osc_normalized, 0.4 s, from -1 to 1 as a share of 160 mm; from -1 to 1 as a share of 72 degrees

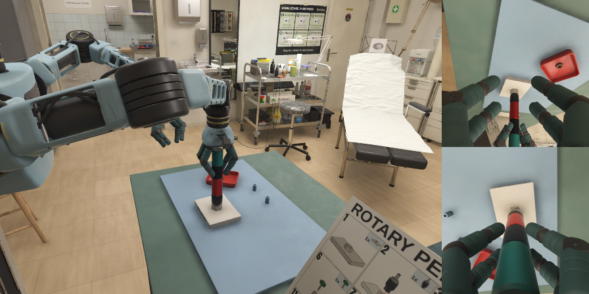R 529 -130 1024, 0 0 -100, -98 18 0, 23, tips 19 -20 131, 19 20 131, -19 20 131, -19 -20 131. L 469 100 1034, 13 -48 -87, 97 26 0, 36, tips 19 26 131, 19 -26 131, -19 -26 131, -19 26 131. Base. Camera 221 -753 1407, 41 81 -41, 89 -45 2

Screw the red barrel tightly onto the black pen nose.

[0.001, 0.004, 0.003, -0.004, 0.004, 0.653, 0.58, 0.000, 0.000, 0.000, 0.000, 0.000, 0.000, 0.000, 0.000, 0.000, 0.000, 0.000, 0.000, 0.000, 0.000, 0.000, 0.000, 0.000, 0.000, 0.36, 0.000, 0.000, 0.000, 0.000, 0.000, 0.000, 0.000, 0.000, 0.000, 0.000, 0.000, 0.000, 0.000, 0.000, 0.000]
